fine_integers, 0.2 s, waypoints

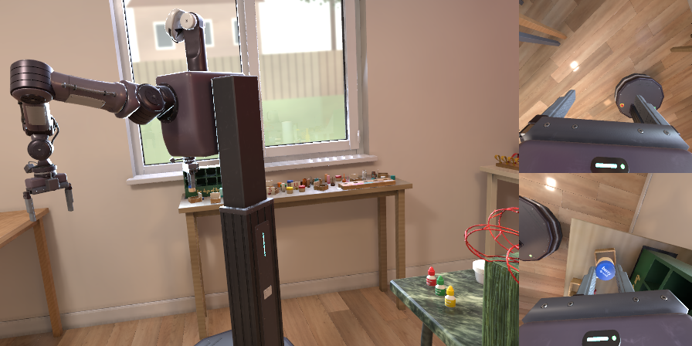R 569 -399 93, 0 0 -100, 89 -46 0, 34. L 372 411 189, 0 0 -100, 0 -100 0, 110. Base. Camera -892 980 481, 58 -79 -17, -81 -58 -7
56898,-39921,9270,-26840,-16326,-13,3423,37216,41080,18871,31404,-1,-34,11000,0,0,0

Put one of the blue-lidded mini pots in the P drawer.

56681,-40512,6503,-26841,-16327,-8,2931,37199,41085,18870,31407,3,-16,11000,-13,-18,-3
